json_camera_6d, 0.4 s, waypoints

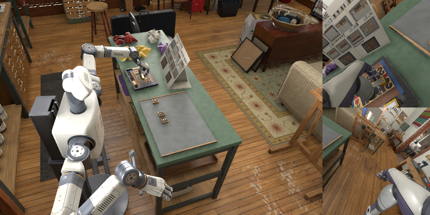R -26 362 1030, -3 71 70, 100 -3 7, 96, tips 15 -12 123, 21 106 124, 4 106 125, -13 107 122, -28 104 102. L -146 -251 1912, -21 75 63, -90 9 -42, 15, tips 15 -32 124, 24 -62 125, 6 -62 125, -10 -42 56, -22 -42 51. Base. Camera 1249, 3 -71 -70
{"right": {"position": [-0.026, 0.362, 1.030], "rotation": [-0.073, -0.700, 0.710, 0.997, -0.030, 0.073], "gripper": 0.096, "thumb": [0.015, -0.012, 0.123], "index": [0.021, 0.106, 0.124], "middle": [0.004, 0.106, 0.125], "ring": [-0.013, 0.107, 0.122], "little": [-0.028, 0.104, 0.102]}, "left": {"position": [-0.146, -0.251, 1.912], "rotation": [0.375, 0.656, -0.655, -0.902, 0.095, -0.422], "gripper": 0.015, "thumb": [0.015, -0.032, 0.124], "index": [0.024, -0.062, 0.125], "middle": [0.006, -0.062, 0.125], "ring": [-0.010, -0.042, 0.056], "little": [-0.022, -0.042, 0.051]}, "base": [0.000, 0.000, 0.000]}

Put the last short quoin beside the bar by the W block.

{"right": {"position": [-0.026, 0.362, 1.030], "rotation": [-0.073, -0.700, 0.710, 0.997, -0.030, 0.073], "gripper": 0.096, "thumb": [0.015, -0.012, 0.123], "index": [0.021, 0.106, 0.124], "middle": [0.004, 0.106, 0.125], "ring": [-0.013, 0.107, 0.122], "little": [-0.028, 0.104, 0.102]}, "left": {"position": [-0.238, -0.300, 1.971], "rotation": [0.393, 0.653, -0.648, -0.877, 0.054, -0.477], "gripper": 0.000, "thumb": [0.017, -0.049, 0.118], "index": [0.022, -0.054, 0.123], "middle": [0.006, -0.054, 0.122], "ring": [-0.010, -0.042, 0.057], "little": [-0.022, -0.042, 0.051]}, "base": [0.000, 0.000, 0.000]}
